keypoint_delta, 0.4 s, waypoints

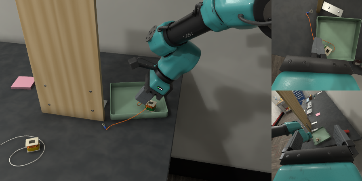R 259 262 824, -96 18 23, 26 18 95, 94. L 21 517 709, -58 81 2, 5 0 100, 0. Camera 607, 0 57 82, 100 0 0

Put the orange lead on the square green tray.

R500500500 L520472608505501513502501504
